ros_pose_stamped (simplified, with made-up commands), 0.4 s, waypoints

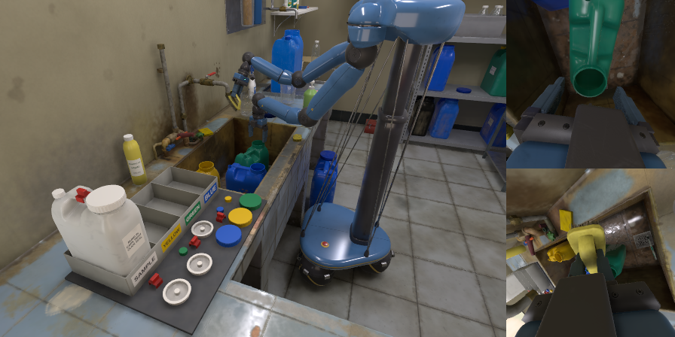R 731 -150 513, 27 38 -88, -32 -83 -45, 24. L 552 -15 323, 3 -1 -100, 91 -42 3, 94. Base. Camera 139 1403 1039, 25 -81 -53, -96 -29 -1
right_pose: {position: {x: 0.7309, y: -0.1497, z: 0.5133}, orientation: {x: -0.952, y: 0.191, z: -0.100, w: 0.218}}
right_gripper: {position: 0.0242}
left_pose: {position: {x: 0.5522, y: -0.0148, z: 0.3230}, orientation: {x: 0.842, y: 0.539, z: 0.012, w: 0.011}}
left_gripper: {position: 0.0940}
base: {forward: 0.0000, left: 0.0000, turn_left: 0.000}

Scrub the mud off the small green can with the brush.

right_pose: {position: {x: 0.7301, y: -0.1488, z: 0.5135}, orientation: {x: -0.951, y: 0.194, z: -0.103, w: 0.220}}
right_gripper: {position: 0.0145}
left_pose: {position: {x: 0.5518, y: -0.0213, z: 0.3238}, orientation: {x: 0.823, y: 0.568, z: 0.000, w: 0.001}}
base: {forward: 0.0002, left: 0.0000, turn_left: 0.000}
